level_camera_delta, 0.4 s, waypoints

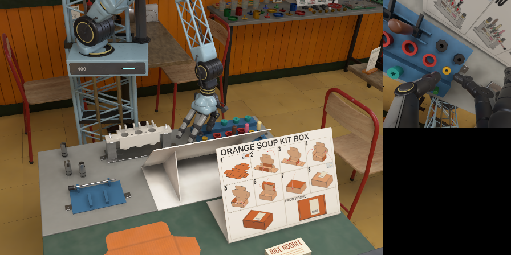R 87 928 1395, 0 100 0, -68 0 -73, 27, tips 0 -26 176, 30 125 157, 0 24 178, -30 125 157. Base. Camera 1786, 2 55 83, 100 -3 0

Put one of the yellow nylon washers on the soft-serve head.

R500532502501500499501t500500500i500500500m500500501r500500500 B500500500
